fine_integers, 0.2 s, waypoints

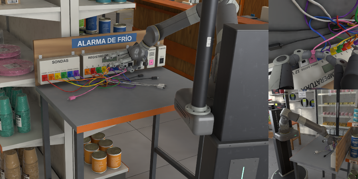R 720 282 56, 32 51 -80, -36 85 39, 8, tips 0 -17 157, 30 126 156, 0 14 160, -30 126 155. Camera -1175 636 687, 91 -20 -36, -20 -98 4
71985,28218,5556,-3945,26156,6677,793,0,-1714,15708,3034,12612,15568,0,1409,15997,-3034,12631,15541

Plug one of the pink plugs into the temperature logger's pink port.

72910,28506,5622,-3939,26110,6677,0,0,446,14274,3034,12589,15602,0,-2014,13424,-3034,12677,15507
